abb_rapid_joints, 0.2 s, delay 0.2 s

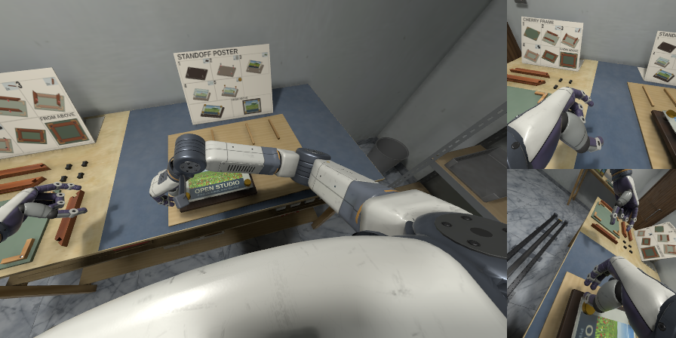R joints 53 7 -70 104 54 -73 3, 388 162 90, 0 0 -100, 14 99 0, 10, tips 14 34 124, 24 58 125, 6 59 125, -10 40 66, -21 39 60. L joints 29 111 -63 126 9 -5 136, 428 401 150, 28 -58 -77, -90 -44 0, 38, tips 11 -9 124, 21 -88 125, 5 -36 72, -9 -34 63, -20 -35 59. Torso joints 705. Base. Head -15 56. Camera 119 -18 584, 54 -14 -83, -26 -97 0
T_ROB_R: MoveAbsJ [52.7,6.5,-70.3,104.4,53.7,-73.3,2.9], vmax, fine, tool0;
T_ROB_R: g_MoveTo 9.7;
T_ROB_R: Set_thumb [14.1,33.8,123.9];
T_ROB_R: Set_index [23.8,58.4,125.4];
T_ROB_R: Set_middle [5.9,58.5,125.3];
T_ROB_R: Set_ring [-10.0,40.0,66.0];
T_ROB_R: Set_little [-21.1,38.9,59.8];
T_ROB_L: MoveAbsJ [28.7,111.1,-63.0,125.5,9.2,-5.1,136.1], vmax, fine, tool0;
T_ROB_L: g_MoveTo 37.7;
T_ROB_L: Set_thumb [11.2,-9.3,124.0];
T_ROB_L: Set_index [21.3,-88.0,125.0];
T_ROB_L: Set_middle [5.3,-35.8,72.0];
T_ROB_L: Set_ring [-9.0,-34.4,63.0];
T_ROB_L: Set_little [-20.3,-35.1,58.7];
Set_torso [704.7];
Set_base [0.0,0.0,0.0];
Set_head [-15.0,56.1];

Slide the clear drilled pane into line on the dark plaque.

T_ROB_R: MoveAbsJ [52.6,6.6,-70.3,104.6,53.6,-73.3,3.0], vmax, fine, tool0;
T_ROB_R: g_MoveTo 10.0;
T_ROB_R: Set_thumb [12.0,33.8,124.9];
T_ROB_R: Set_index [23.8,58.6,125.4];
T_ROB_R: Set_middle [5.9,58.7,125.3];
T_ROB_R: Set_ring [-10.0,40.0,66.1];
T_ROB_R: Set_little [-20.9,38.9,59.8];
T_ROB_L: MoveAbsJ [28.8,111.1,-63.1,125.6,9.1,-5.1,136.1], vmax, fine, tool0;
T_ROB_L: g_MoveTo 37.2;
T_ROB_L: Set_thumb [11.4,-9.3,123.5];
T_ROB_L: Set_index [21.7,-87.5,125.4];
T_ROB_L: Set_middle [5.4,-35.6,72.4];
T_ROB_L: Set_ring [-9.1,-33.9,63.8];
T_ROB_L: Set_little [-19.7,-35.2,58.6];
Set_base [0.0,0.1,0.0];
